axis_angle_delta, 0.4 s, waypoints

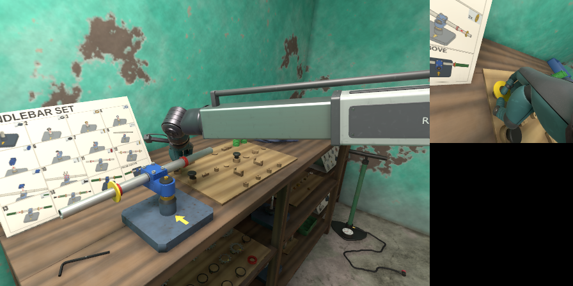R 800 314 35, -1 0 -100, 86 -51 0, 0, tips 18 36 104, 19 59 104, 7 32 73, -8 29 66, -17 31 58. Base. Camera 83 650 433, 77 -53 -36, -56 -83 2

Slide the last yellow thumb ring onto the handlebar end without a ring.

position: 0.1 0.0 -0.4; rotation: 0.86 -0.52 0.01 4.9; thumb: 0.0 0.4 -0.3; index: 0.1 -0.4 -0.2; middle: 0.0 0.0 0.1; ring: 0.0 0.0 -0.1; little: 0.1 0.0 0.1
base: 0.0 0.0 0.0
